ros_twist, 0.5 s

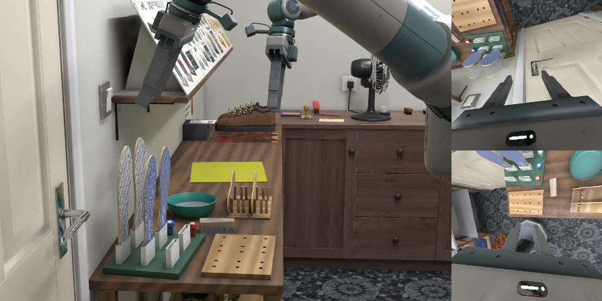R 524 -213 1167, -1 38 -92, 6 -92 -38, 34. L 635 280 1257, 43 4 -90, -18 98 -4, 81. Base. Camera 54 1469 1446, 33 -92 -22, -94 -34 -1

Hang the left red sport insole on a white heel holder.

right_twist: {linear: {x: 0.000, y: 0.005, z: 0.001}, angular: {x: -0.01, y: 0.00, z: 0.00}}
right_gripper: {position: 0.034}
left_twist: {linear: {x: 0.000, y: 0.005, z: -0.001}, angular: {x: 0.00, y: 0.00, z: 0.00}}
left_gripper: {position: 0.081}
cmd_vel: {linear: {x: 0.012, y: -0.082}, angular: {z: 0.081}}
